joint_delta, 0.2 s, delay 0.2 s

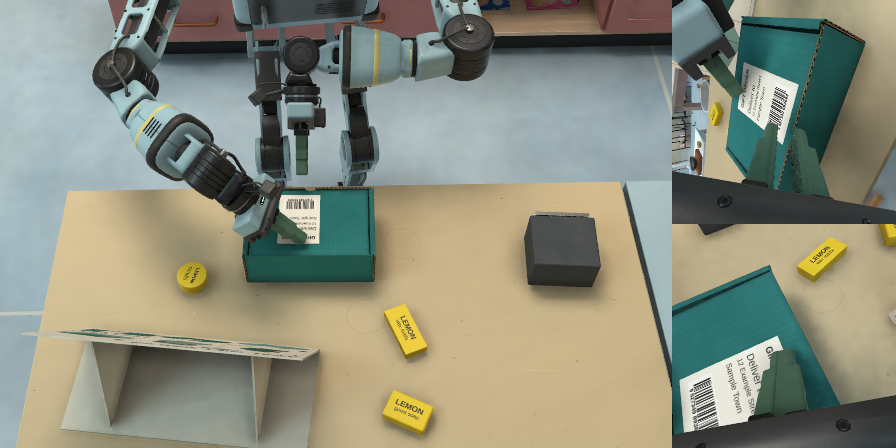R joints 106 25 -68 64 -80 61 -42, 694 -77 106, 24 68 -70, 94 -33 1, 0. L joints 114 8 -89 106 -146 91 -1, 552 -57 123, 76 -9 -65, -64 8 -76, 14. Torso joints 356. Base. Camera 1604 -94 1427, -57 5 -82, 11 99 -1

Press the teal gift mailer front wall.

R499498498497499502500500 L463530490513520484496500 B500500500
